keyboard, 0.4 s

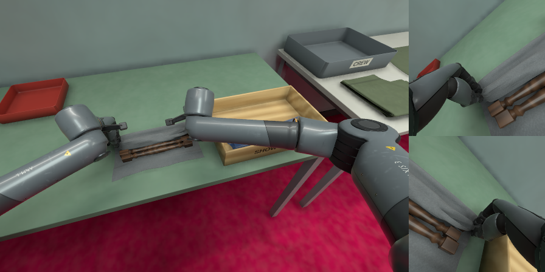R -39 505 488, 9 100 3, -27 0 96, 0, tips 15 40 124, 24 53 126, 6 47 124, -13 48 121. L -304 505 419, 1 100 0, 28 -1 -96, 0, tips 16 -37 125, 24 -51 125, 6 -47 124, -13 -48 121. Base. Head 0 49. Camera 536, 0 75 66, 100 0 0

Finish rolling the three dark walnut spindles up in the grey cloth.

R> r17 s5 L> d2 r16 s4
